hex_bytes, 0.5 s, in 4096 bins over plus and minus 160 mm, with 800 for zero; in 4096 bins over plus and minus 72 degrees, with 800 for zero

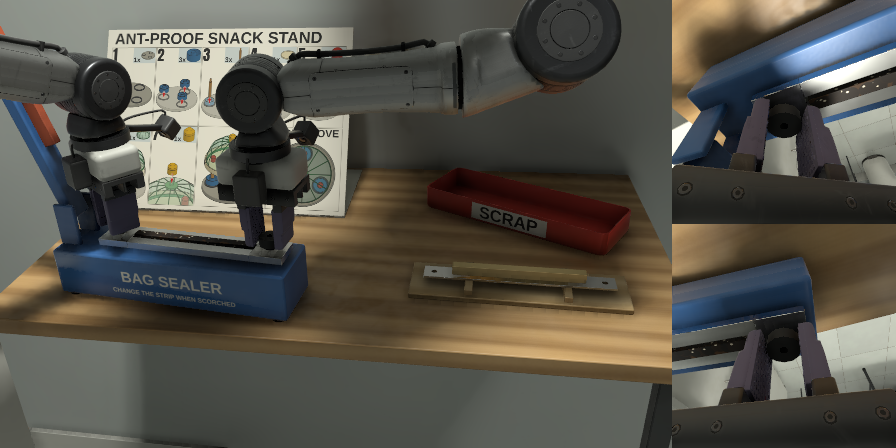R -99 385 739, 0 100 0, 95 0 -31, 27. L -300 385 799, 0 100 0, 64 0 -77, 27. Base. Camera 488, -2 45 89, 100 5 0

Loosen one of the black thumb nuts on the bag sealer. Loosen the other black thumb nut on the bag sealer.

8008008008028032DFD238097F87F38048072E6D24800800800
